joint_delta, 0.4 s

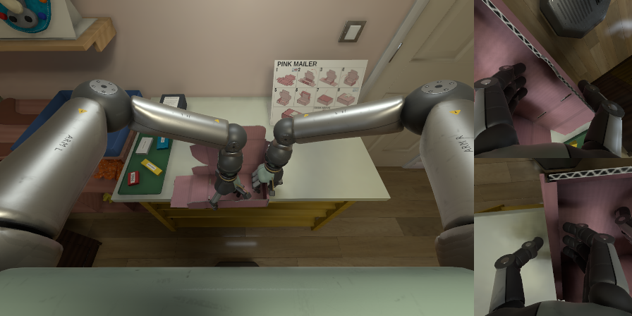R joints 87 26 -120 100 -55 -7 72, 470 -112 21, 0 7 -100, -1 100 7, 31, tips 0 -25 144, 23 24 146, 0 24 146, -23 24 146. L joints 85 8 -117 95 -70 -1 133, 412 44 28, -12 11 -99, -71 68 17, 86, tips 0 52 144, 23 -51 146, 0 -52 146, -23 -52 146. Torso joints 795. Base. Head 0 55. Camera 127 -1 711, 57 0 -82, 0 -100 0

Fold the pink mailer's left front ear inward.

R502501501505498499503524t500488501i500512501m500512500r500512500 L550581490664569408527495t500499500i500502501m500503500r500502501 T498 B500500500 E499500
